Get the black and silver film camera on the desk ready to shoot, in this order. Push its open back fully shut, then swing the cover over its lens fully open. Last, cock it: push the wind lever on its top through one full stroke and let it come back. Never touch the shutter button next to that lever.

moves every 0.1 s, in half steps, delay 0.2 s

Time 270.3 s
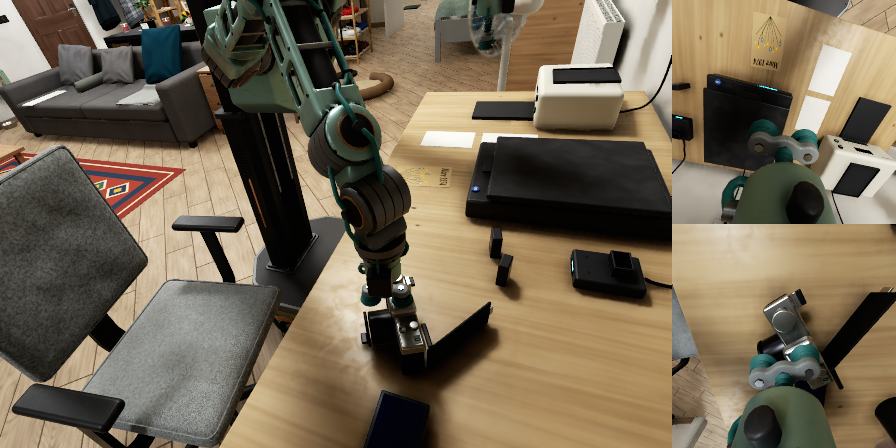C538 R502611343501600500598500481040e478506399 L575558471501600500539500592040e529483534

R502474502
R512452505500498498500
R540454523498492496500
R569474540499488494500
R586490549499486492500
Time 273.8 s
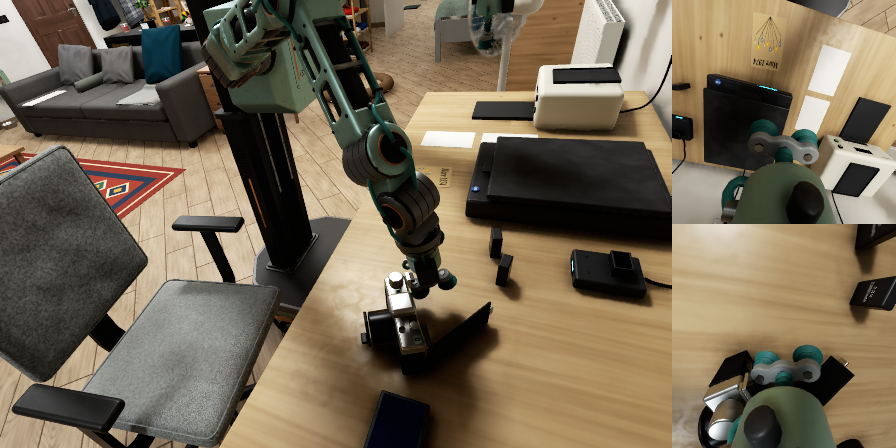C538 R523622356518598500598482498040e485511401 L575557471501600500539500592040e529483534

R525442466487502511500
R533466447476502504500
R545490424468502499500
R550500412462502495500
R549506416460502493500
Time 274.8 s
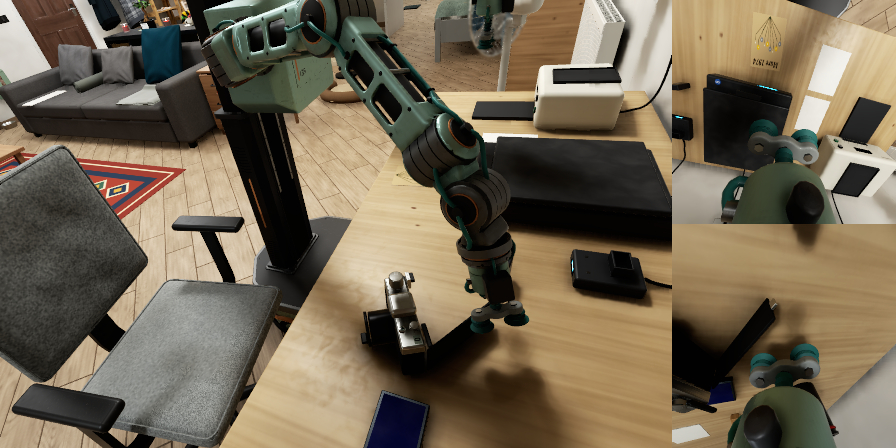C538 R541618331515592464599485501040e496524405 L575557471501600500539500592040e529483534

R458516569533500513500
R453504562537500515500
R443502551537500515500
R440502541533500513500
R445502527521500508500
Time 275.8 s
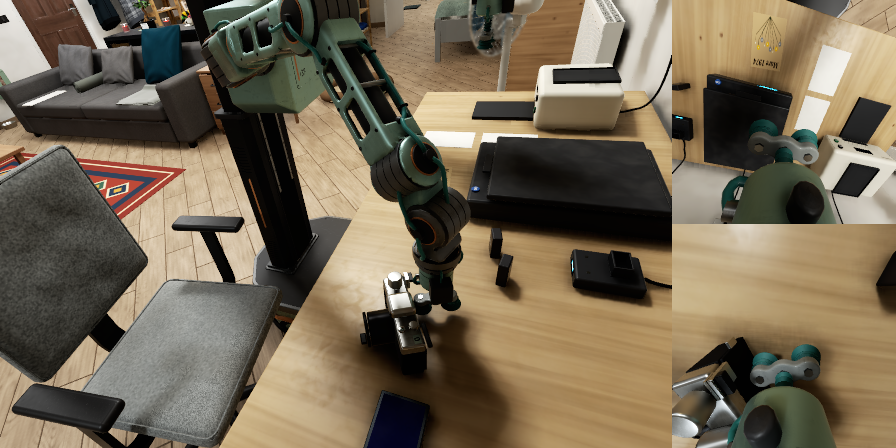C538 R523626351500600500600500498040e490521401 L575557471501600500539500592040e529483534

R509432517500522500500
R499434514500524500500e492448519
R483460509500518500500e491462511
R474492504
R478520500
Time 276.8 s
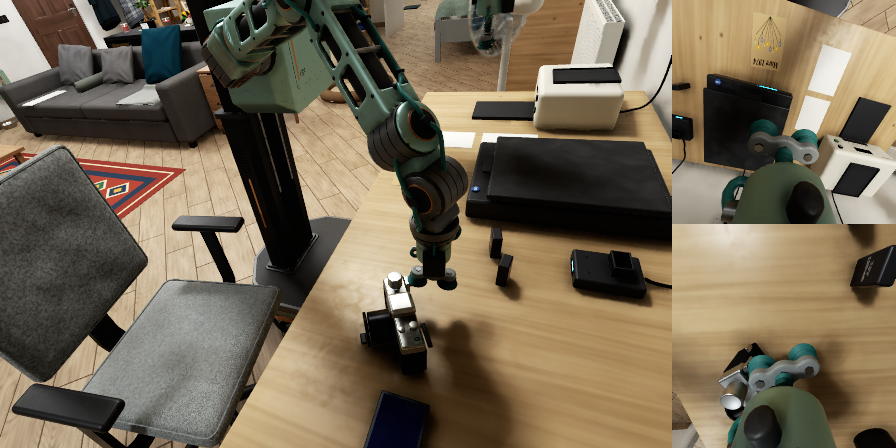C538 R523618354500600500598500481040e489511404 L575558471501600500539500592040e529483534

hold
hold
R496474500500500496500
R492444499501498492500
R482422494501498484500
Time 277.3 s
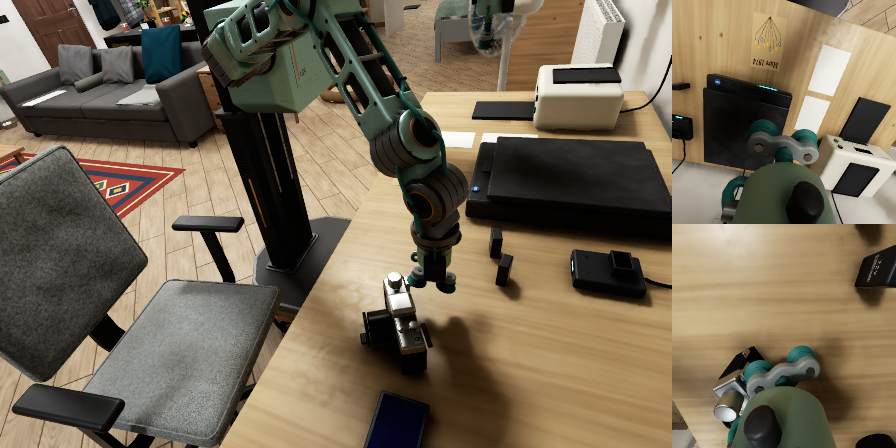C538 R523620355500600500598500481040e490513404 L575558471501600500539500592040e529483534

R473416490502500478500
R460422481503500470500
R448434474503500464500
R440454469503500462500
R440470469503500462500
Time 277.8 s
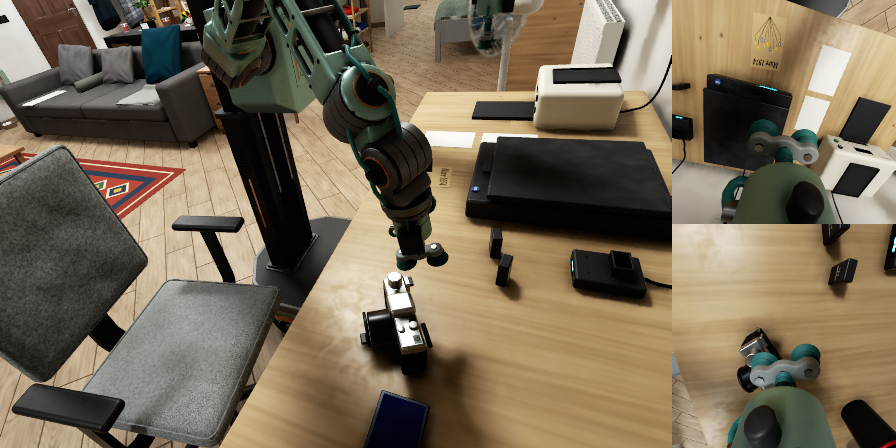C538 R515600352519598501597482481040e476498403 L575558471501600500539500592040e529483534

R443482467503500462500
R443490467503500462500
R443496467503500460500
R442500469503500460500
R444508471503500462500
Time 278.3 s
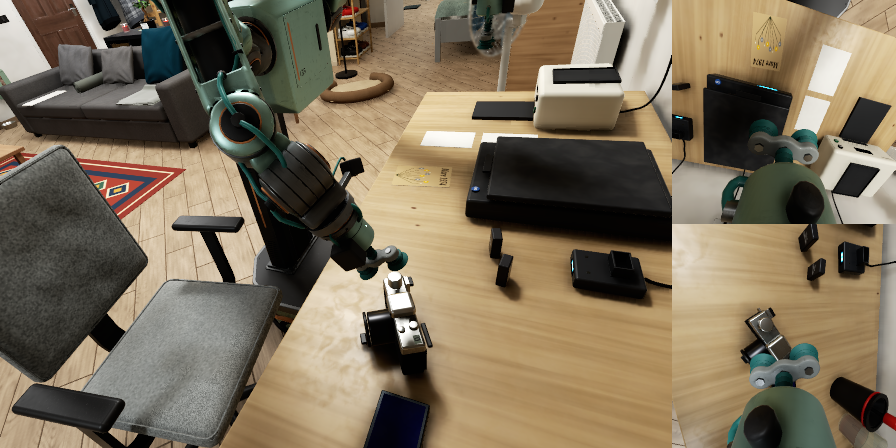C538 R500594343551586504585451480040e448495393 L575558471501600500539500592040e529483534

R450514478503500462500
R453524484503500460500e424576473
R457532490503500460500e442584475
R462538493503500462500e450592478
R472538496503500462500e449602482
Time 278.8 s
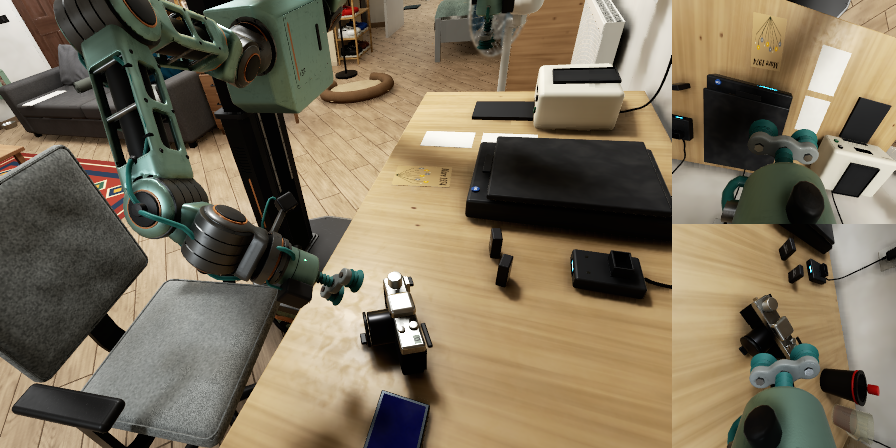C538 R487598338577563506563425479040e424510385 L575558471501600500539500592040e529483534

R482540500503500460500
R492544501503500460500
R504546500501500460500
R510544499501502462500
R516542499501502464500
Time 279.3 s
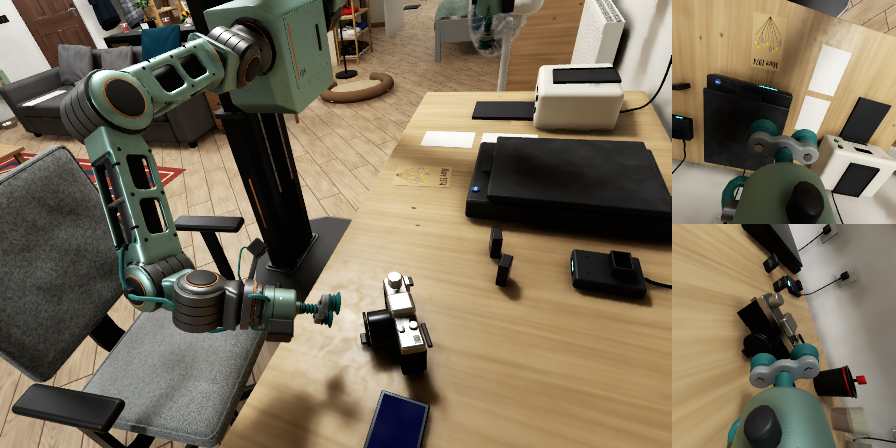C538 R482609337594533508534409476040e409537382 L575557471501600500539500592040e529483534

R522538500501502468500e477636538
R518524502502500478500
R508508503
hold
hold
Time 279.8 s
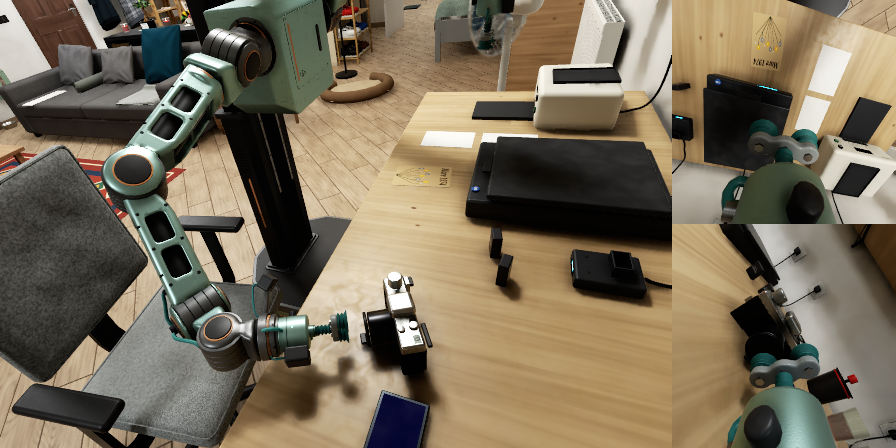C538 R486618337599507508509404475040e400571390 L575558471501600500539500592040e529483534

R520502506500502502460
R537506509e504502500
R537504509e506508501
R524500504500500502500e502504500
R506498501499500508500e496486496
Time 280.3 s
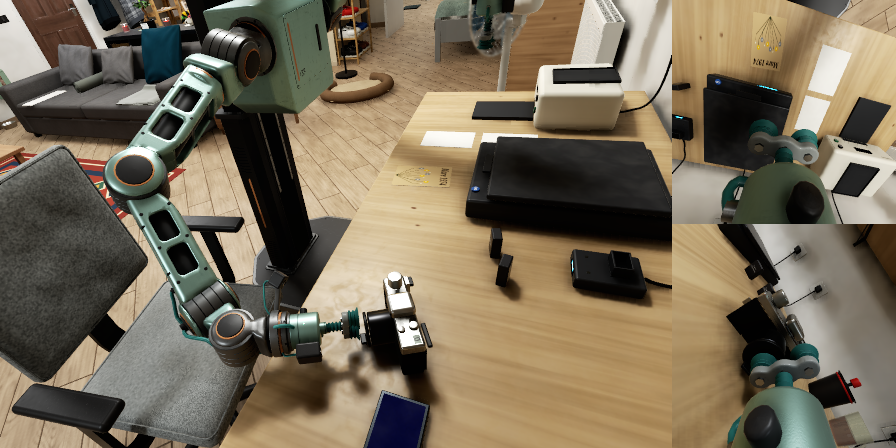C538 R491619338599508508510404474000e401571389 L575557471501600500539500592040e529483534

R494498499499502512500
R492498499498502520500
R494498499498502528500
R498496502497500532500
R498498502497500534500
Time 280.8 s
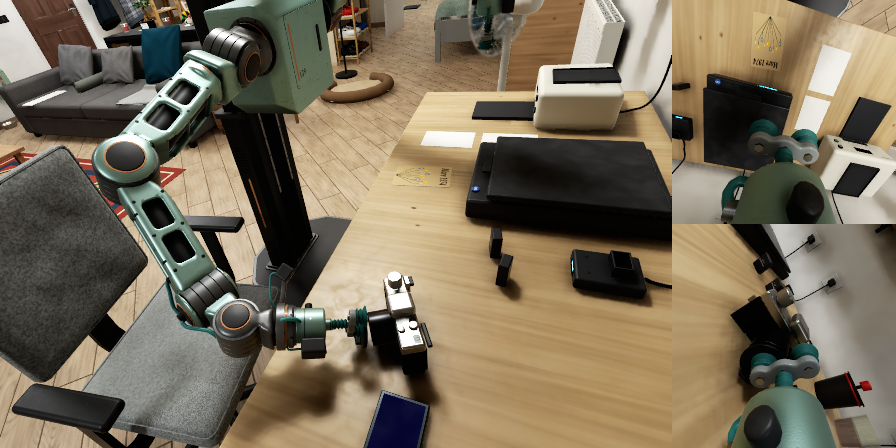C538 R492619339596526507527407476000e401559386 L575558471501600500539500592040e529483534

R498498502497500532500
R498498502497500532500
R498498502497500532500
R498498502497500532500
R498498502497500532500
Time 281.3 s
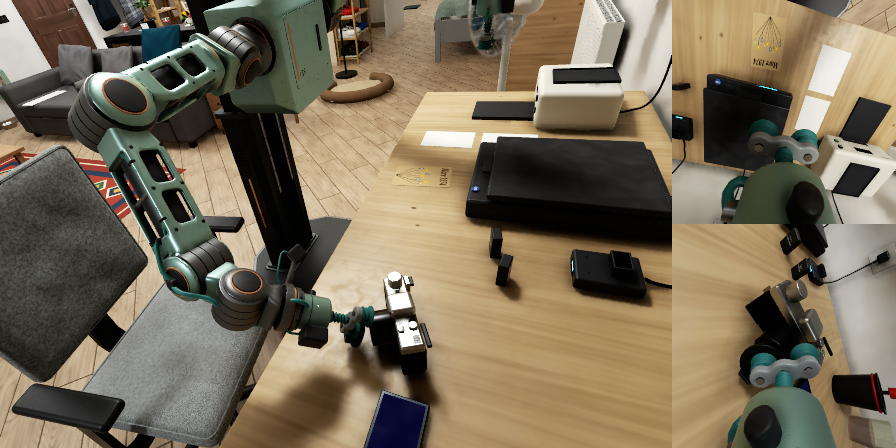C538 R491618338584554506554419478000e411539381 L575558471501600500539500592040e529483534

R498498502495500534500
R498498502495500534500
R498498502495500532500
R500498502497498532500
R500498502497498532500
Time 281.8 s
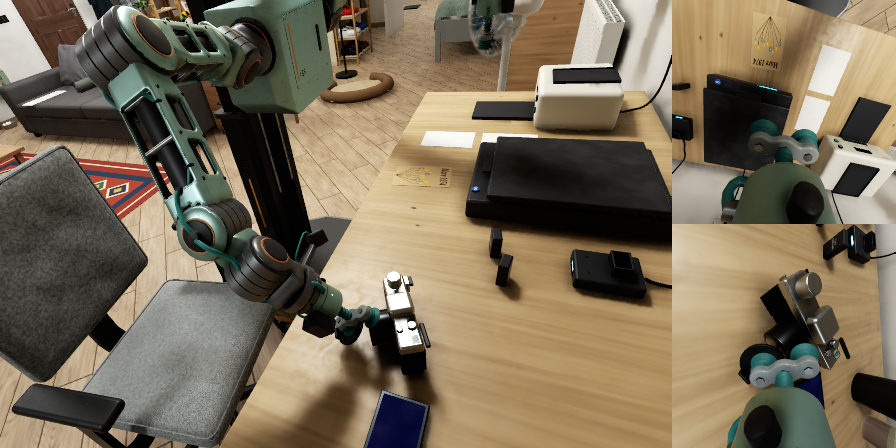C538 R491618338561579504578441479000e426520382 L575558471501600500539500592040e529483534

R500496502495498532500
R500496502495498532500
R500496502495498534500
R500498502497498534500
R500498502497498532500
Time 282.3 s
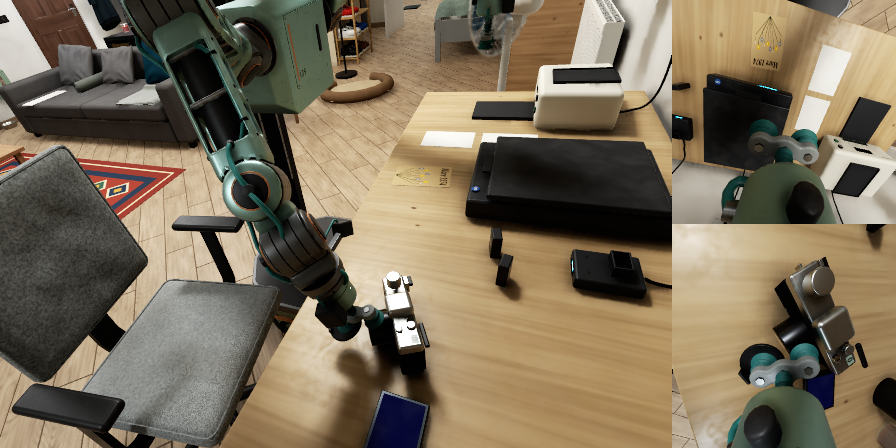C538 R490617338531595502593470481000e445510385 L575558471501600500539500592040e529483534

R500498500495498530500
R500498500496500518500
hold
hold
hold
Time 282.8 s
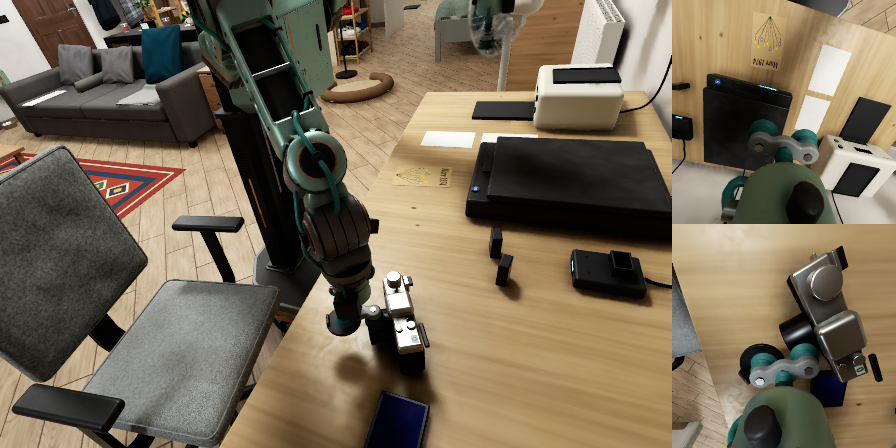C538 R491616339504600500598496481000e463508391 L576558471501600500539500592040e529483534

R500500500501498494530
hold
hold
hold
hold
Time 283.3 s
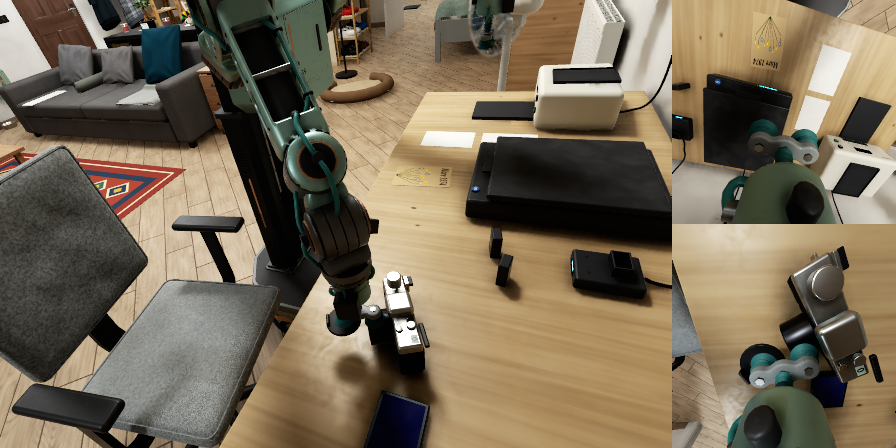C538 R491616339504600500598496482040e464508391 L575558471501600500539500592040e529483534

hold
R500488500
R500468500
R484460503500502502500
R453470508499502506500
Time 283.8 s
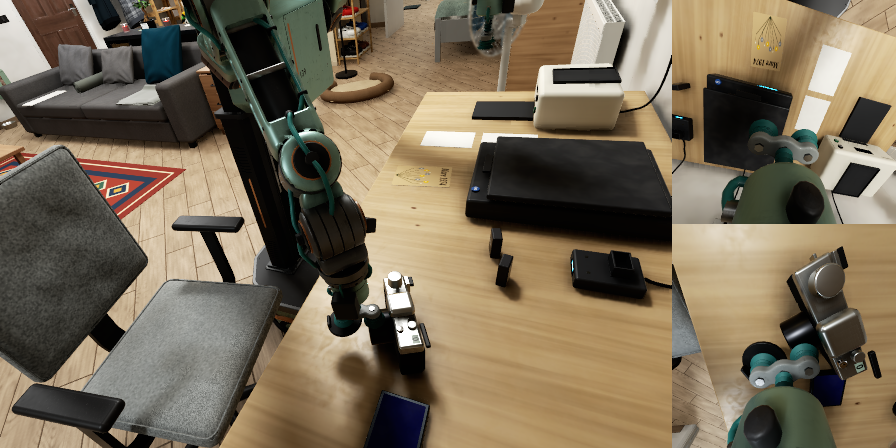C538 R490615338506600500598494482040e462508390 L575558471501600500539500592040e529483534

R429484510499504508500
R417490509499504510500
R413494505499504508500
R414500501
R428522500
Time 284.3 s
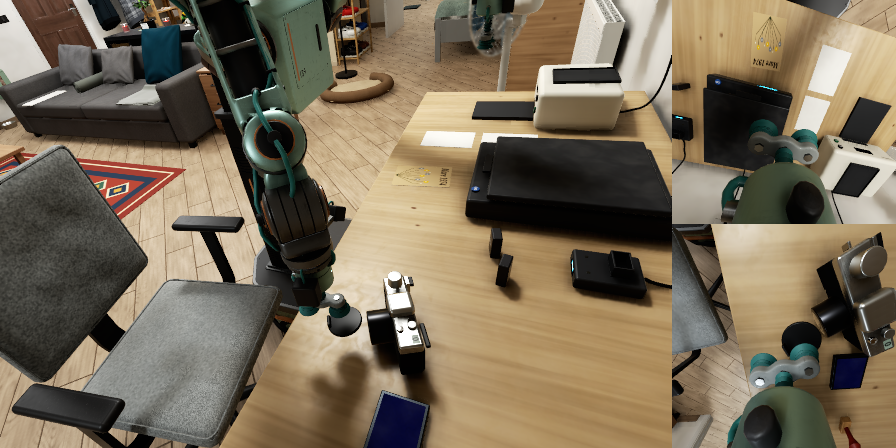C538 R473609340500600499598499479040e455498393 L575558471501600500539500592040e529483534

R456554500
R484578499
R502586498
R522568502
R546536504
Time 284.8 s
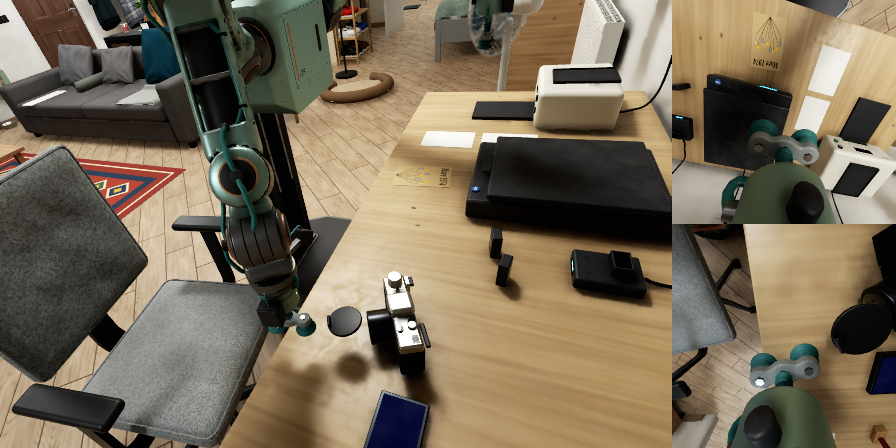C538 R463621340500600500598500479040e451504389 L575557471501600500539500592040e529483534

R548500504
R530472503
R514458501
R510454501
R516456501
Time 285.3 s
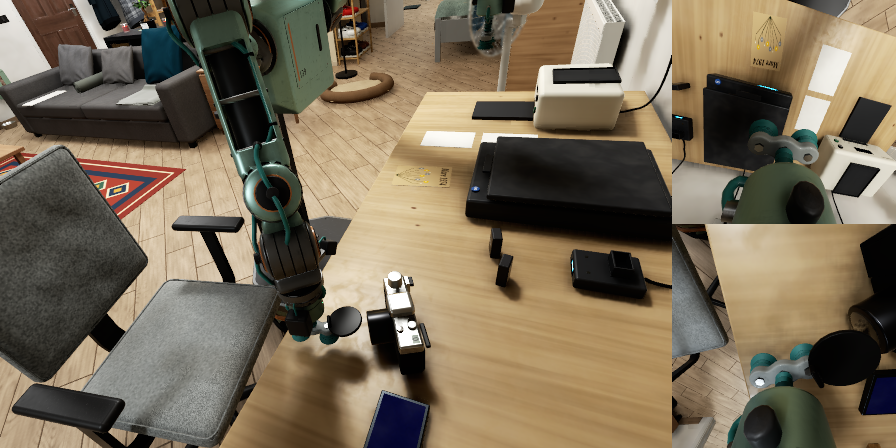C538 R472624340500600499598500479040e456510388 L575558471501600500539500592040e529483534

R524462502
R528472502
R526480500
R518488500
hold
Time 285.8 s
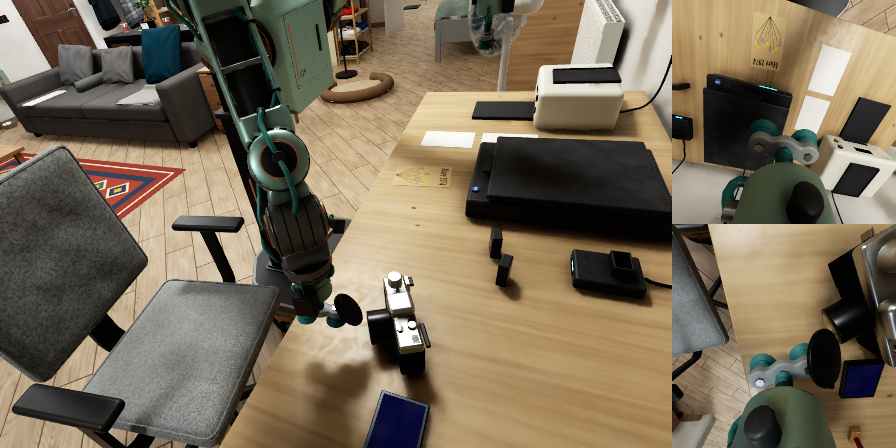C538 R477615341500600499598500479040e457503391 L575558471501600500539500592040e529483534

hold
hold
R490494479498500500500
R482488456496504500500
R494478433488510499500
R515472421480516496500
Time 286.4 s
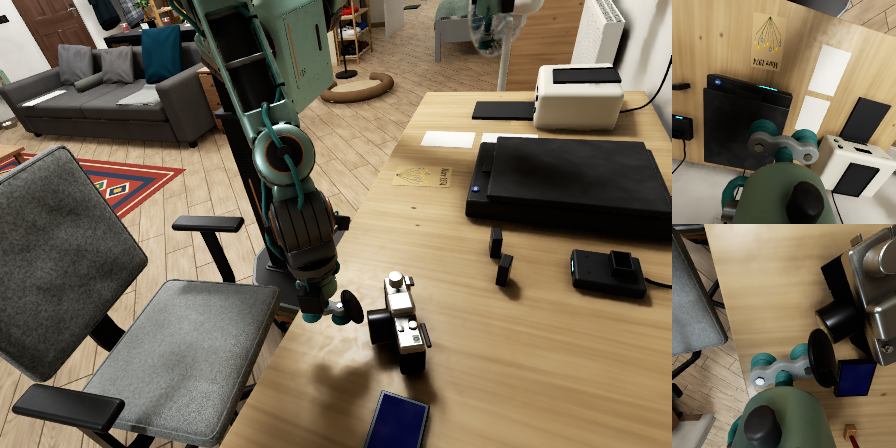C538 R478614339500600499598500479040e458503391 L575558471501600500539500592040e529483534

R540474431474520496500
R554482450472524496500
R569488466470524495500
R577492472470524495500
R576496480470524495500
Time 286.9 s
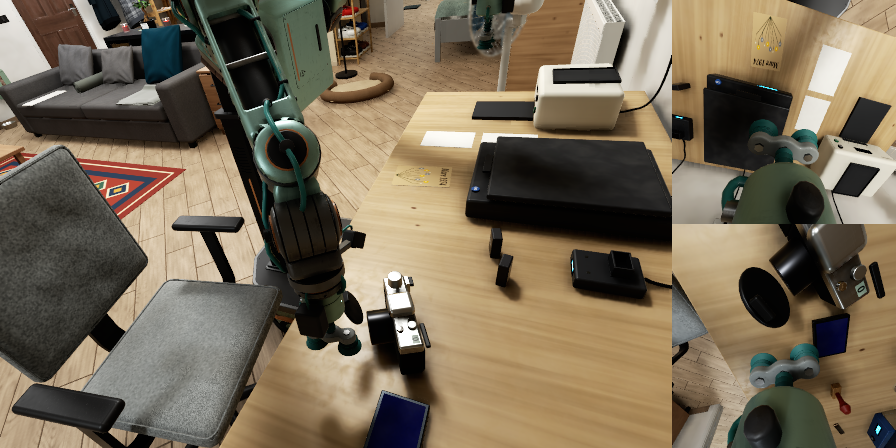C538 R485608322501598480593491463040e462507391 L575558471501600500539500592040e529483534

R571498486470524495500
R565500493470524495500
R558502499470524495500
R552504504470522495500
R544506506474520496500
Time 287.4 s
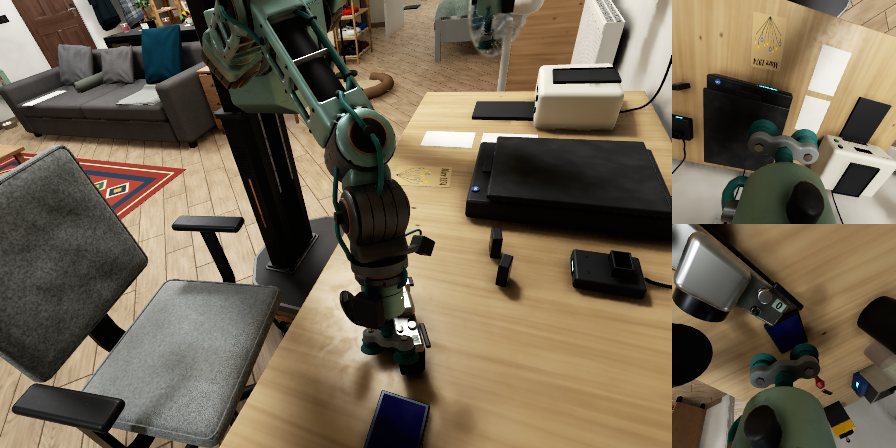C538 R502607318498591458584478450040e474510394 L575558471501600500539500592040e529483534

R528504504484512497500
hold
hold
hold
R504512504
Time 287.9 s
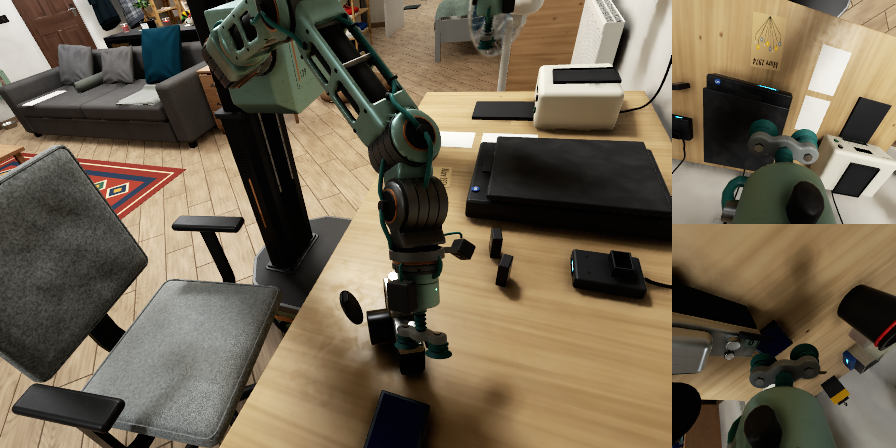C538 R511608318494582443575466443040e483514399 L575558471501600500539500592040e529483534

R507524509498496498500
R515520509498490498500
R521506510500482500500
R523500512502472500500
R521498512500464500500
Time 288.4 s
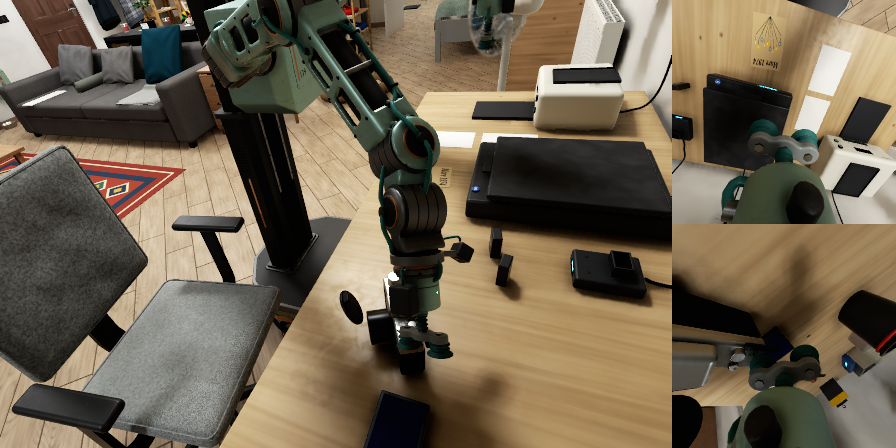C538 R512611320497581442577465446040e483515398 L575558471501600500539500592040e529483534

R519498514500460500500e488482499
R517498513500460498500e488482499
R515498513500460498500 L500500500
R513498515500458498500
R511498517500458500500
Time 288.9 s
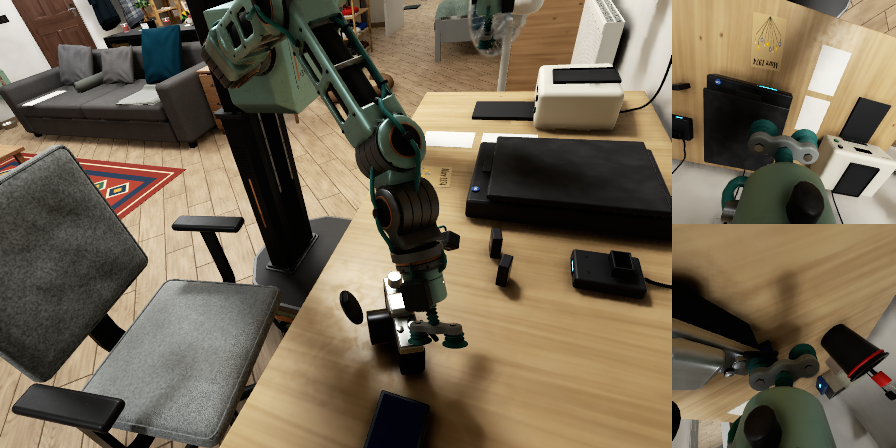C538 R518611323514582444590466472040e482511398 L575557471501600500539500592040e529483534

R509498517500458500500
R510498519500460500500
R508498519500460500500
R506498519500458498500
R504498520500460498500
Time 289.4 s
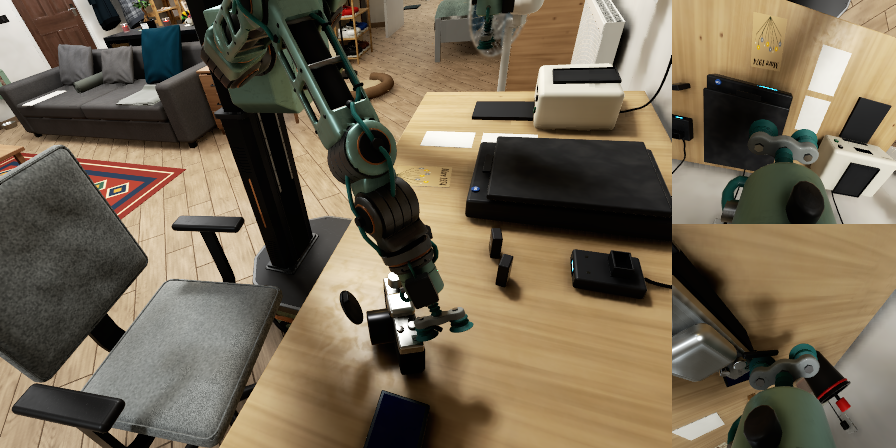C538 R520611327533582453594466507040e477509397 L575558471501600500539500592040e529483534

R502498522500468500500
R502498522502476500500
R503498516502486500500
hold
R500500502
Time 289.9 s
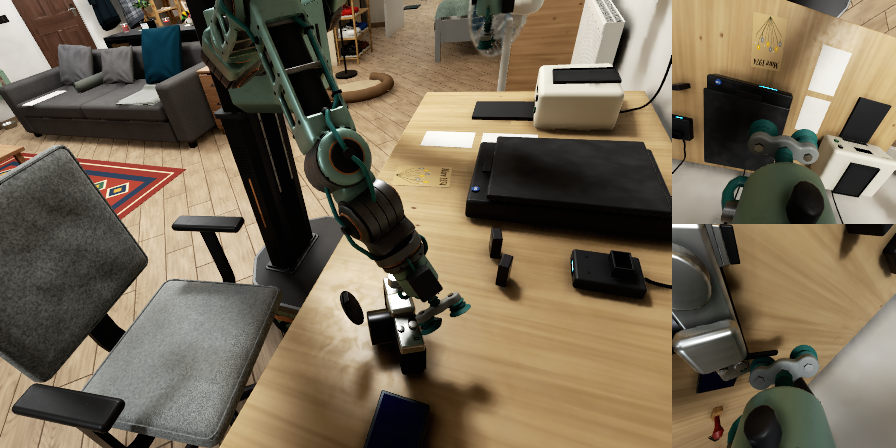C538 R522610332546582466587465535040e472508395 L575558471501600500539500592040e529483534

R500500502
R500500500500504500500
R499502490500516500500
R498502478500532500500
R496502474500540500500
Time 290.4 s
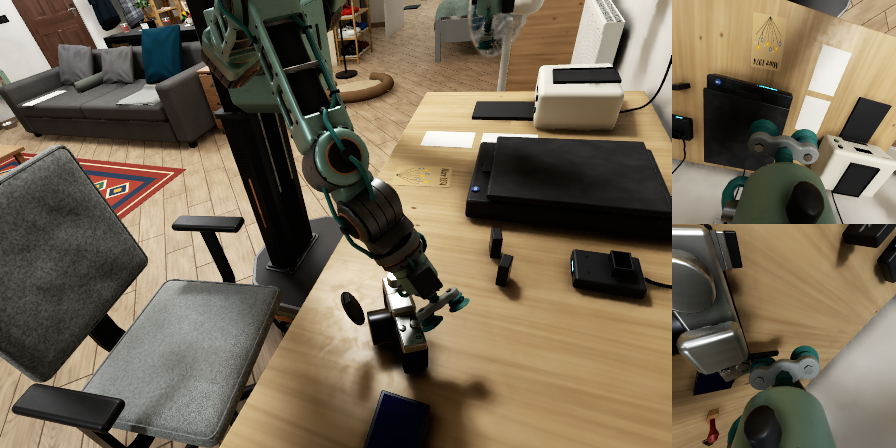C538 R522610332547582466587465535040e472508395 L575558471501600500539500592040e529483534

R494502473500542500500
R494504477500542500500
R492502479500542500500
R492502479500542500500
R492502479500542502500
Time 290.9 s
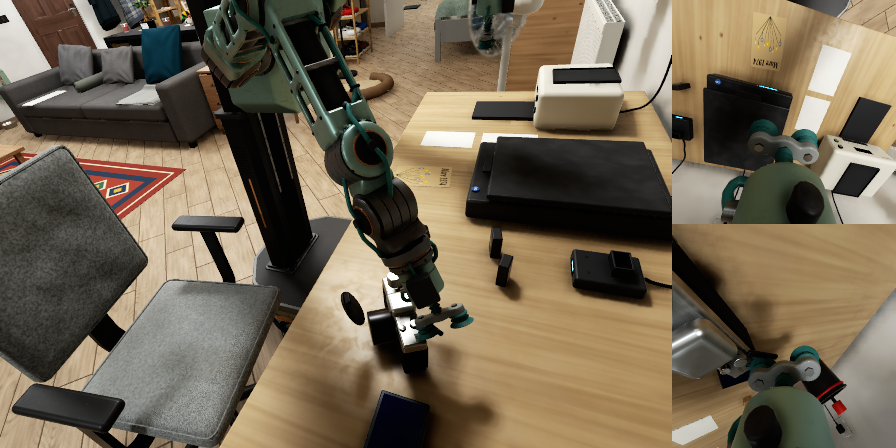C538 R521611326532582452594465504040e476509396 L575557471501600500539500592040e529483534

R492502477500542502500
R490500477498542500500
R488502475498542500500
R488500473500542500500
R487502465500542500500
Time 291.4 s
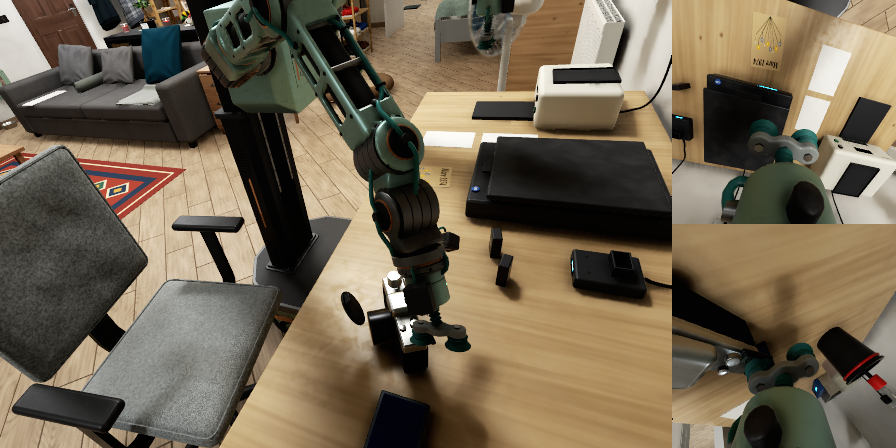C538 R518611321513582444588465469040e481512398 L575558471501600500539500592040e529483534

R485496461502538500500
R486468475510524501500
R488438497518510500500
R486440527526504498500
R480466550532504497500
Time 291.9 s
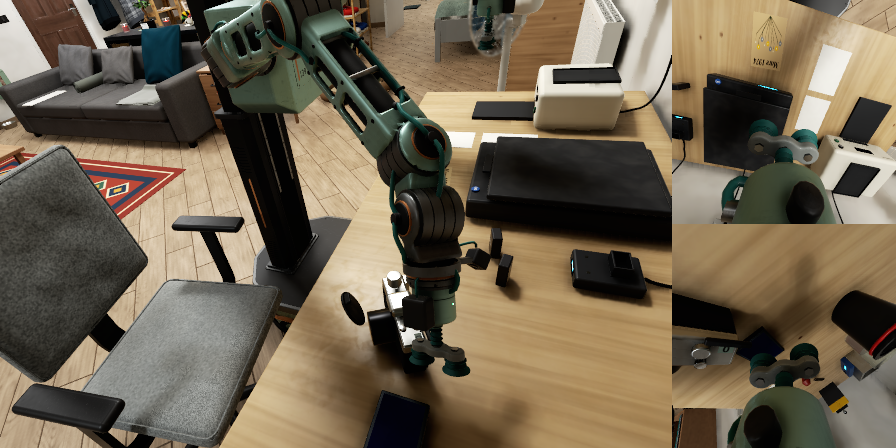C538 R515607313496585447575468443040e484519397 L576558471501600500539500592040e529483534

R472490570538502497500
R467506583541502495500
R464510591541504495500
R466508593541504495500
R469506586536502497500
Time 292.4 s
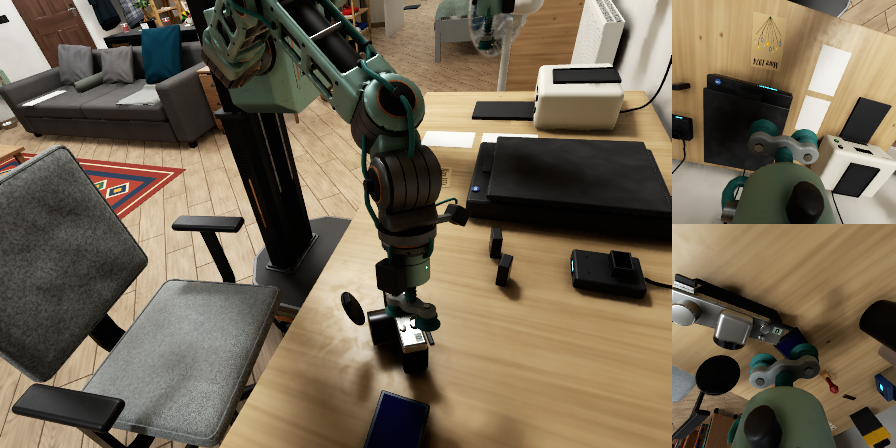C538 R508602329498597475573484433040e474507396 L575558471501600500539500592040e529483534

R474508572530502499500
R484506543520500500500
R495504516510500499500
hold
hold
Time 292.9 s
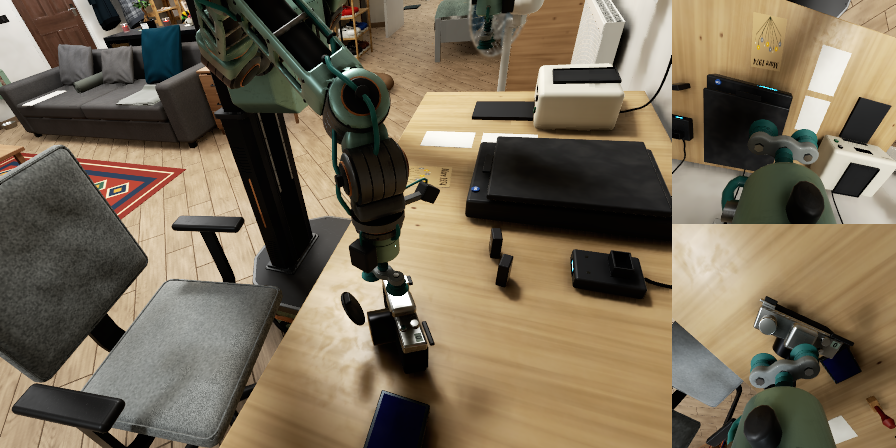C538 R502603346500600499571499430040e463501394 L575557471501600500539500592040e529483534

hold
hold
R504522502500494500460
R506542504500490500500
R506546503500492502500
R502532500
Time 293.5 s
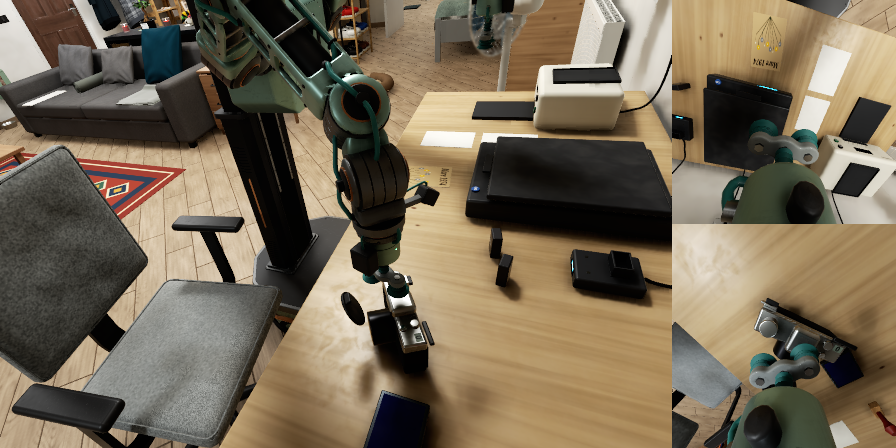C538 R502606346500600500573500432040e464502394 L575557471501600500539500592040e529483534

R500516500
hold
R500500500502500502500
R500488500
R500474500
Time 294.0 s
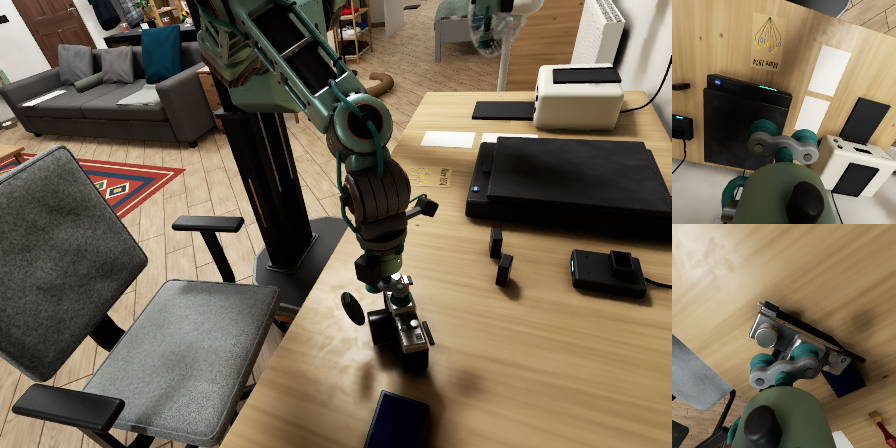C538 R503611346501600499574498433000e465506392 L575557471501600500539500592040e529483534

R500466502
R498472504
R498480504
hold
R500492500504500504500
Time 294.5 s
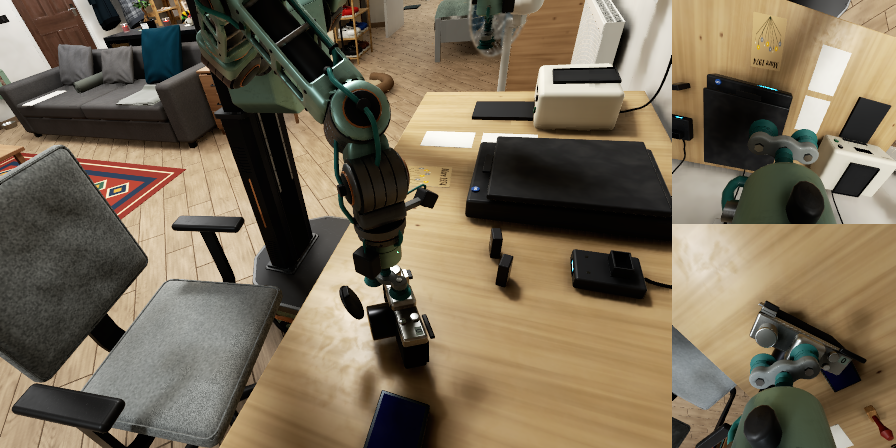C538 R503607346501600498574498433000e464502394 L575557471501600500539500592040e529483534

hold
R500494502503500506500
hold
hold
R533492495504492504500
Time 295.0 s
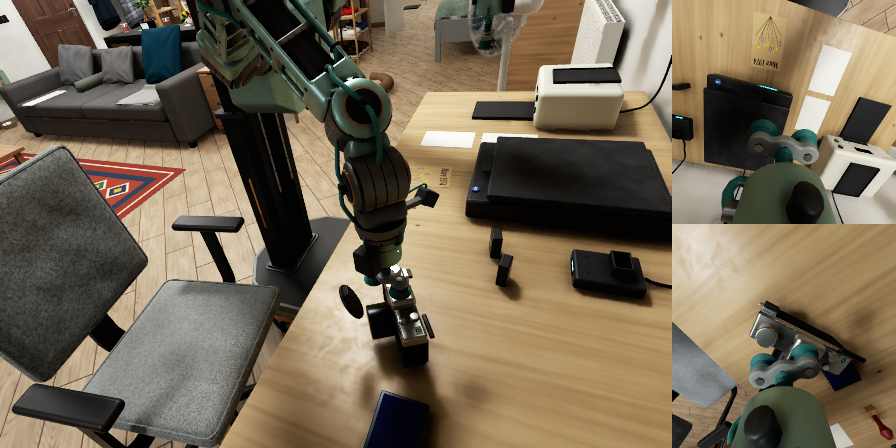C538 R503606346500600499574499433000e464502394 L575558471501600500539500592040e529483534

R565492489504486504500
R590494484504482504500
R596494482502482504500
R598492480502482502500
R594494482502482502500
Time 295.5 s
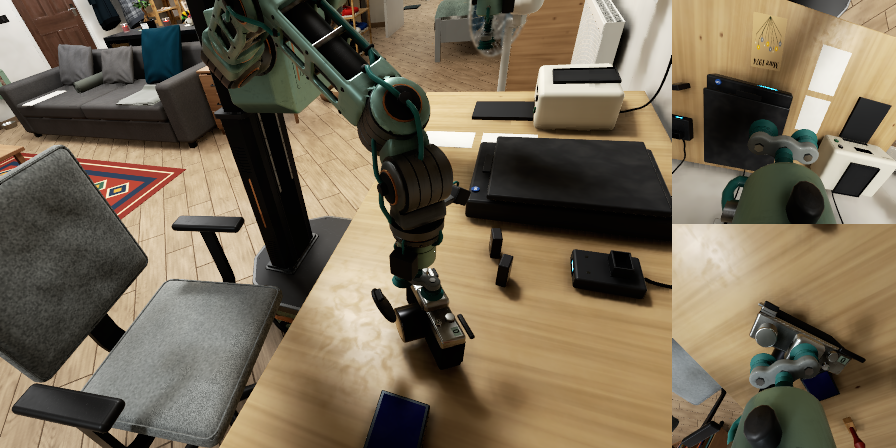C538 R516606343499600501580501441000e473508395 L575558471501600500539500592040e529483534

R573510486502484504500
R551526492500490504500
R522526496500496504500
R506520501498498500530
hold
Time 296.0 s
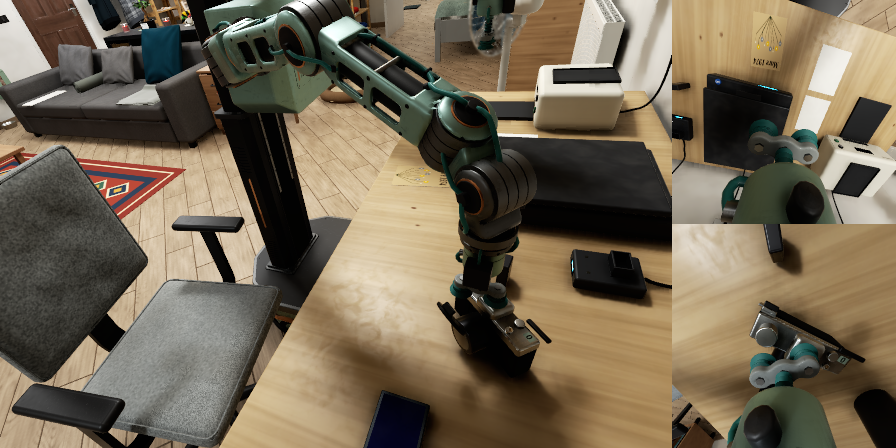C538 R536610339500600500587500451000e488525398 L576558471501600500539500592040e529483534

hold
R496510502
hold
hold
hold
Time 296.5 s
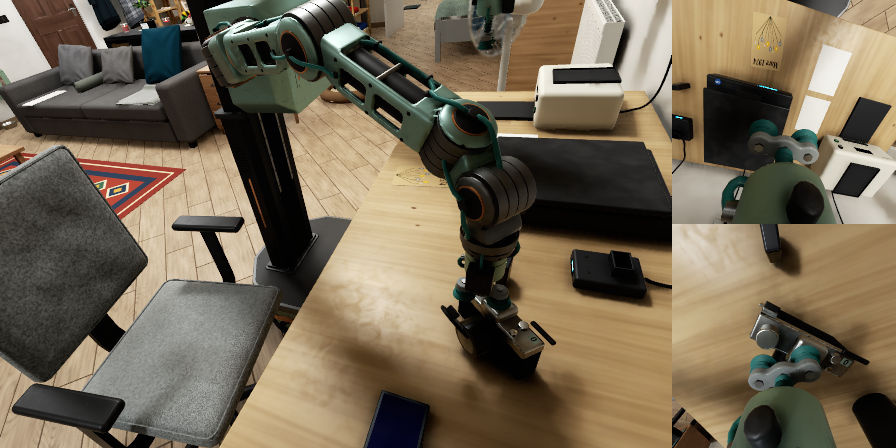C538 R536611339500600499588499452040e489528398 L575558471501600500539500592040e529483534

hold
R500502500
hold
hold
R500476500
R498450502
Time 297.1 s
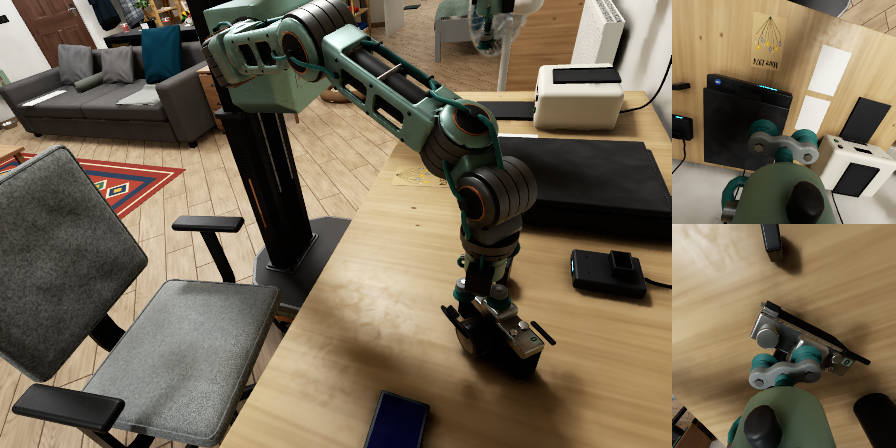C538 R536611339500600499588500452040e489528398 L575558471501600500539500592040e529483534

R489428513
R478420528
R468416541
R466422547
R466436541
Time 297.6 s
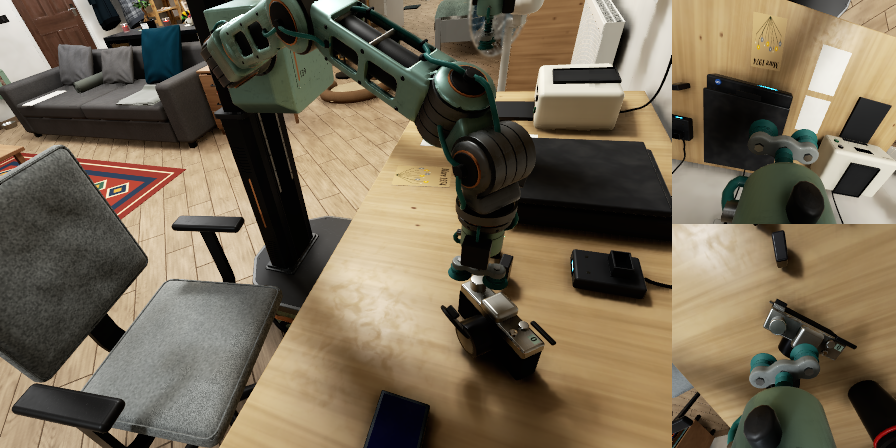C538 R534599342500600499588500452040e486515400 L575558471501600500539500592040e529483534

R473450534
R484472519
R495490508
hold
hold
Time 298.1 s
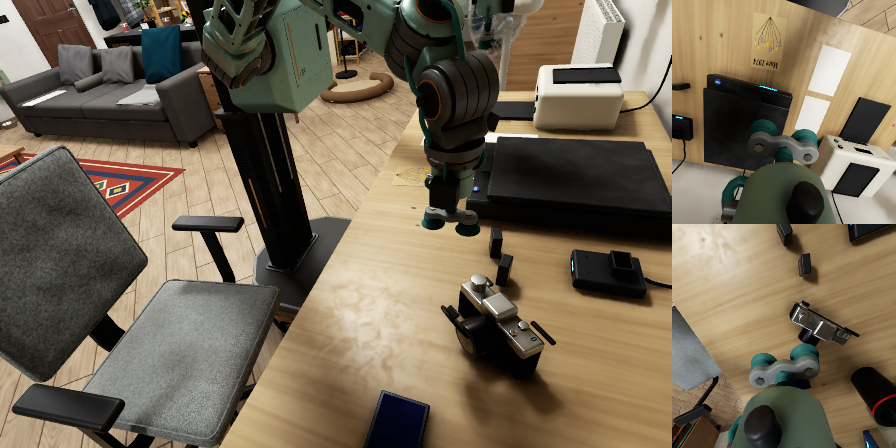C538 R527584351500600499588499452040e477496405 L575557471501600500539500592040e529483534

hold
hold
hold
hold
hold
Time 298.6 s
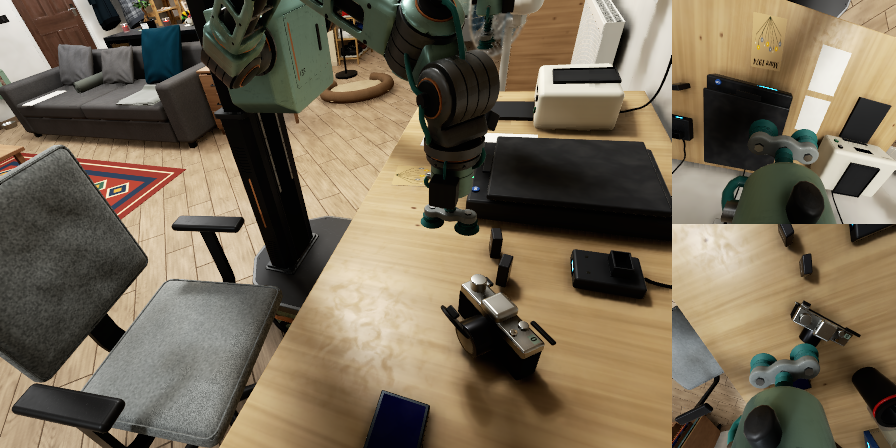C538 R527584351500600500588500452040e478497405 L575557471501600500539500592040e529483534

hold
hold
hold
hold
hold
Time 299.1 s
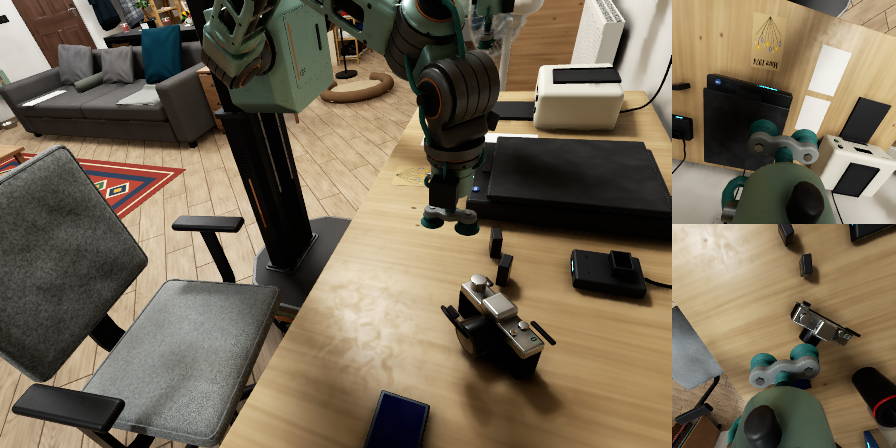C538 R527584351500600500588500452040e478497405 L575558471501600500539500592040e529483534

hold
hold
hold
hold
hold
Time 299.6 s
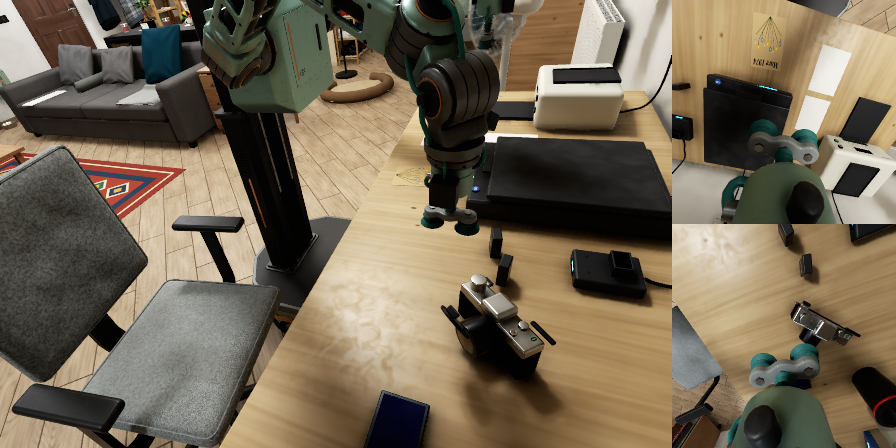C538 R527584351500600500588500452040e478497405 L575558471501600500539500592040e529483534

done
